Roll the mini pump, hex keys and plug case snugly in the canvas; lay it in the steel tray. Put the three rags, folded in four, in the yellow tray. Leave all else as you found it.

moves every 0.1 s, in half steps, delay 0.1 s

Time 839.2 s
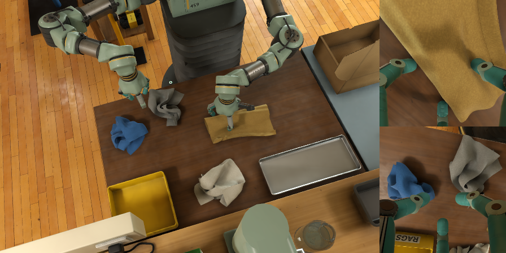C565 R434749394500600500600500493043t500470646i526515647m474515646e374695431 L513785390500600501523501403087t500553646i543475647m456474647e567729435

Li496502500m504503500
Li496502500m504503500
Li496502500m504502500
Li496502500m505502500
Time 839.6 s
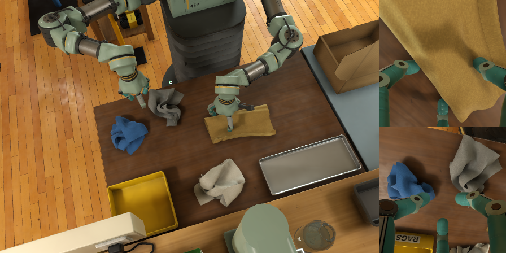C565 R434749394500600500600500493043t500470646i526515647m474515646e374695431 L513785390500600501523501403081t500556646i539478647m461478647e567729435

Li495503500m505502500
Lm505503500
Li495503500m505503500
Li495503500m505503500
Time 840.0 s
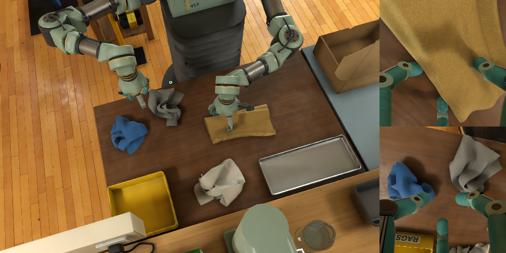C565 R434749394500600500600500493043t500470646i526515647m474515646e374695431 L513785390500600501523501403074t500556646i534480647m466480647e567729435

Li495503500m505503500
Li495503500m505503500
Li495503500m505503500
Li495503500m505503500
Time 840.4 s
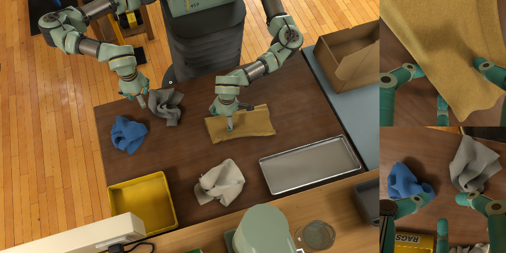C565 R434749394500600500600500493043t500470646i526515647m474515646e374695431 L513785390500600501523501403066t500556646i529483647m472483647e567729435

Li495503499m505503499
Li495503499m505503499
Li495503500m505503500
hold
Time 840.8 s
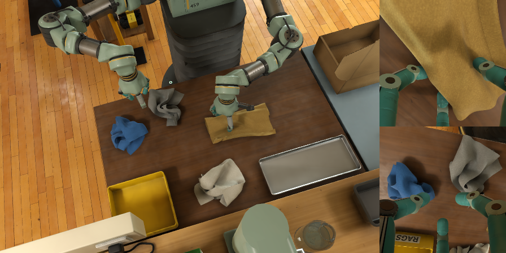C565 R434749394500600500600500493043t500470646i526515647m474515646e374695431 L513785390500600501523501403058t500556646i524486647m477487646e567729435

Li496503500m504502500
Li495503500m505503500
Li495503499
Li495503500m505503500
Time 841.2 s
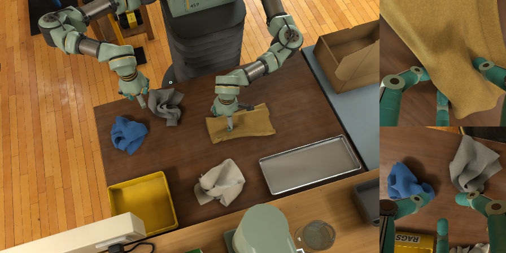C565 R434749394500600500600500493043t500470646i526515647m474515646e374695431 L513785390500600501523501403051t500556646i520488647m482489647e567729435

Li495503499m505503499
Lm505503499
Li495504499m505503499
Li496503500m504503500
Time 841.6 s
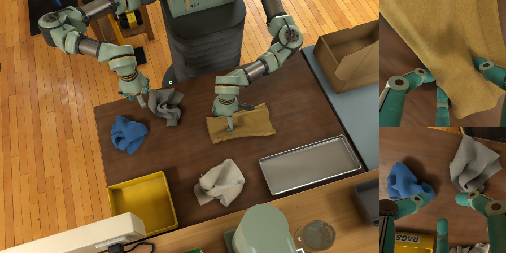C565 R434749394500600500600500493043t500470646i526515647m474515646e374695431 L513785390500600501523501403044t500556646i515490647m487492647e567729435

Li496503500m504503500
Li495503500m504503500
Li495504499m505504499
Li495504499m505504499
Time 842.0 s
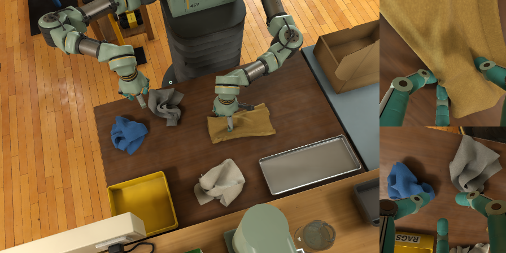C565 R434749394500600500600500493043t500470646i526515647m474515646e374695431 L513785390500600501523501403040t500557646i512492647m490493647e567729435

Li494504499m506504499
Lm506504499
Li494504499m506504499
Lt500494500i494504496m506504496
Lt500487500i486508491m514509491
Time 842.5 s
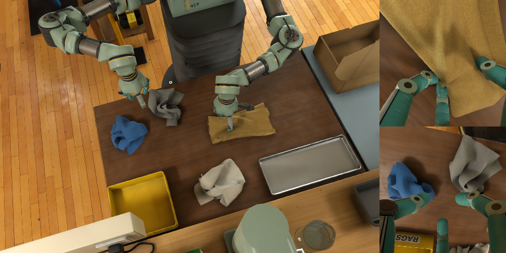C565 R434749394500600500600500493043t500470646i526515647m474515646e374695431 L513785390500600501523501403036t500559646i509494649m493495649e567729435

Lt500480499i479512485m521512485
L502498502t500478498i477513484m523513483
hold
Lm522513484
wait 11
Lt500476498i475515482m525515481
Lt500473497i472517478m528517477
Lt500472496i471517477m529517476
hold
hold
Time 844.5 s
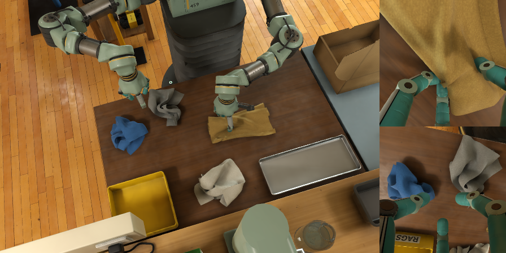C565 R434749394500600500600500493043t500470646i526515647m474515646e374695431 L513785390500600501523501403034t500557646i508494648m493496648e567729435

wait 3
L502494502
L502490502
L502486502
L502484502
L502480502
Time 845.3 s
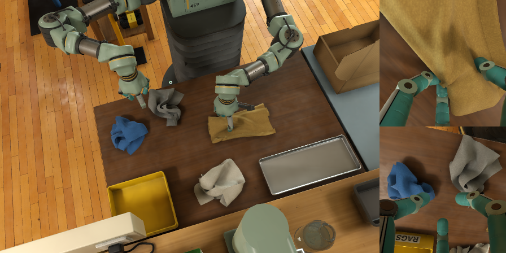C565 R434749394500600500600500493043t500470646i526515647m474515646e374695431 L513784390500600501523501403033t500557646i508494648m493495648e567729435

L501476504
L499472504
L500470502
L502476502
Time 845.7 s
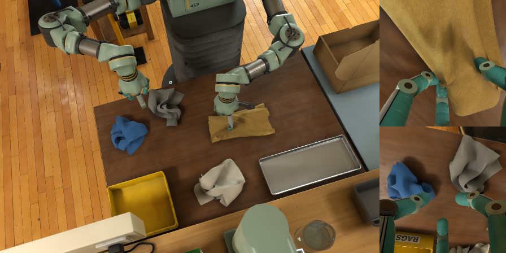C565 R434749394500600500600500493043t500470646i526515647m474515646e374695431 L513782390500600501523501403033t500556646i508494648m493495648e568727434

hold
L502490502
L502494502498500500500
hold
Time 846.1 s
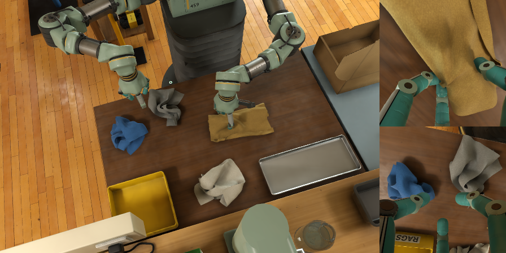C565 R434749394500600500600500493043t500470646i526515647m474515646e374695431 L513779390500600501523501403033t500556646i508494648m493495648e568725434

hold
hold
hold
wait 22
R504500501500488500500 L502488502
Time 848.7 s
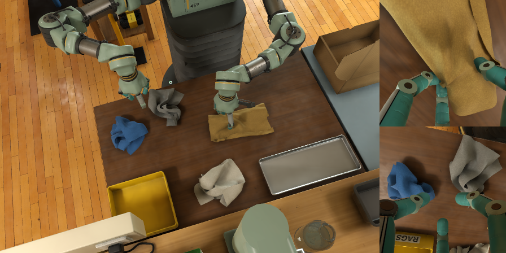C565 R434749394500600500600500493043t500470646i526515647m474515646e374695431 L513779390500600500523500403033t500556646i508494648m493495648e568725434

R505506497500476502500 L502480502
R507510495500464502500 L502472502
R509512495500460500500 L502468502
R509512495500458500500 L502468502
